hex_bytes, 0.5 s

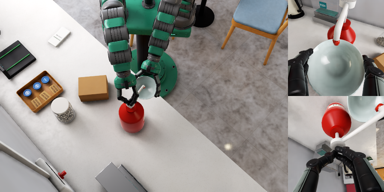R -68 1217 543, 12 88 -46, 97 0 25, 0, tips 0 -4 145, 12 5 146, -12 6 146. L -1 1315 654, -28 64 -71, -93 0 36, 124, tips 0 74 146, 12 -64 148, -12 -71 148. Camera 2393, 0 91 43, 100 0 0

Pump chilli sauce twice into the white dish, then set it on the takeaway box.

88E7FE902800800800FFF800800800800800800800800800800801800800800800228800800800800800800800800800
